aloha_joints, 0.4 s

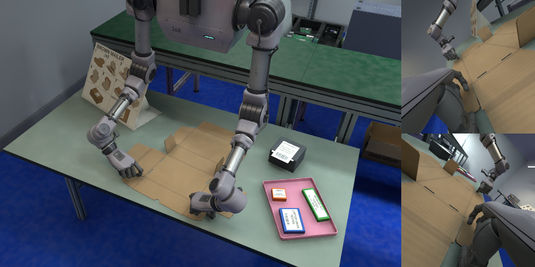R joints -9 8 83 57 -76 -99, 288 -184 3, 2 17 -99, 10 98 17, 29, tips 16 16 108, 24 76 109, 5 43 74, -11 40 66, -27 38 59. L joints 1 2 73 49 -84 -106, 320 151 3, -2 -17 -99, 10 98 -17, 29, tips 16 -16 108, 24 -76 110, 5 -43 74, -11 -40 66, -27 -38 59. Torso joints 657. Base. Camera 1083 508 1112, -69 -33 -65, -44 90 1
[0.011, 0.040, 1.280, 0.853, -1.464, -1.849, 0.30, 0.016, -0.016, 0.108, 0.024, -0.076, 0.110, 0.005, -0.043, 0.074, -0.011, -0.040, 0.066, -0.027, -0.038, 0.059, -0.161, 0.139, 1.446, 0.992, -1.318, -1.729, 0.30, 0.016, 0.016, 0.108, 0.024, 0.076, 0.109, 0.005, 0.043, 0.074, -0.011, 0.040, 0.066, -0.027, 0.038, 0.059, 0.657, 0.000, 0.000, 0.000]

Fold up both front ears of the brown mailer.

[-0.042, 0.019, 1.451, 0.835, -1.540, -1.757, 0.29, 0.015, -0.017, 0.109, 0.023, -0.076, 0.110, 0.005, -0.043, 0.074, -0.011, -0.040, 0.066, -0.027, -0.038, 0.059, -0.209, 0.127, 1.602, 0.966, -1.375, -1.633, 0.28, 0.015, 0.018, 0.109, 0.023, 0.076, 0.109, 0.005, 0.043, 0.074, -0.011, 0.040, 0.066, -0.027, 0.038, 0.059, 0.657, 0.000, 0.000, 0.000]
